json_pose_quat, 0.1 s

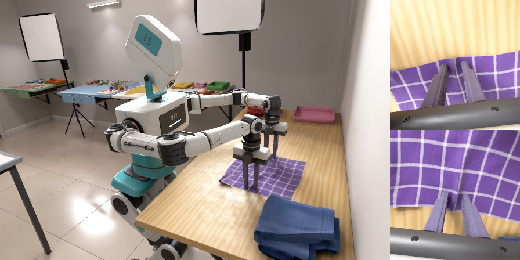R 513 -53 793, 0 0 -100, 100 -5 0, 27. L 528 217 793, 0 0 -100, 100 -5 0, 27. Base. Camera 741 -829 1369, -47 80 -38, 87 48 -8
{"right": {"position": [0.513, -0.053, 0.793], "rotation": [0.000, 0.725, 0.688, 0.001], "gripper": 0.027}, "left": {"position": [0.528, 0.217, 0.793], "rotation": [0.003, 0.725, 0.688, 0.000], "gripper": 0.027}, "base": [0.000, 0.000, 0.000]}

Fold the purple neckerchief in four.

{"right": {"position": [0.513, -0.053, 0.789], "rotation": [0.000, 0.725, 0.688, 0.000]}, "left": {"position": [0.528, 0.217, 0.790]}}
